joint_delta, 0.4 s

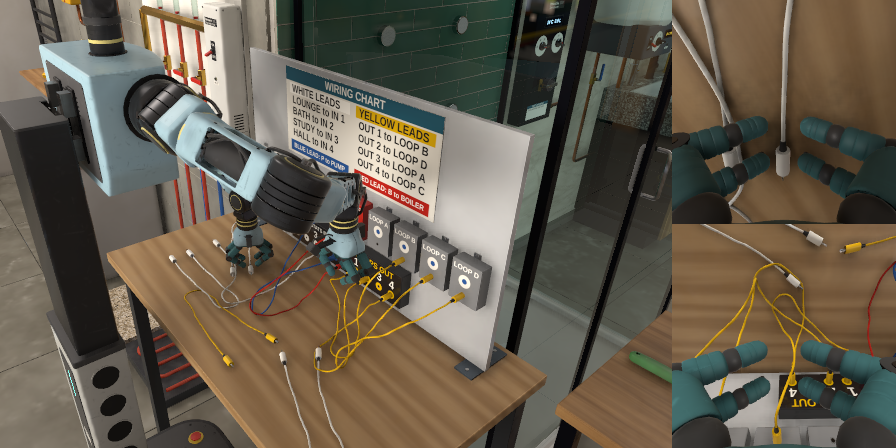R joints 34 81 -63 120 67 -67 -49, 359 -341 204, 4 1 -100, 0 100 1, 25, tips 19 -20 109, 19 21 109, -19 20 109, -19 -20 109. L joints 61 18 -124 75 64 -46 -130, 373 103 3, 1 2 -100, 89 -46 0, 24, tips 19 20 109, 19 -20 109, -19 -20 109, -19 20 109. Torso joints 923. Base. Camera -268 -1089 884, 55 68 -49, 78 -62 1

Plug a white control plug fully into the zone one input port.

R500498500498500499499501t500500500i500501500m500500500r500500500 L478486500461501515487499t500500500i500499500m500500500 B500500500
